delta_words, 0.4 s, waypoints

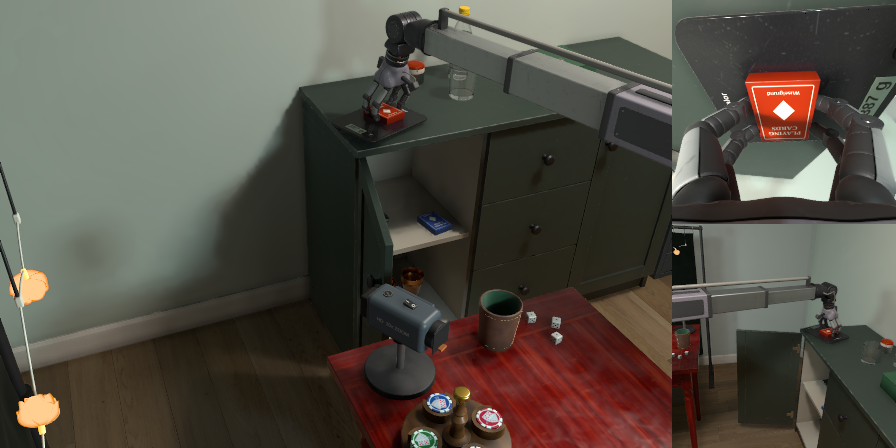R 123 780 1720, -17 97 19, -76 -1 -65, 61, tips 18 -38 146, 18 38 146, -18 39 146, -18 -38 146. Camera 1638, 0 56 83, 100 1 0

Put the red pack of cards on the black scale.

R right 1 down 1 near 1 tipaway 0 open 4t500498500i500501500m500502500r500499500
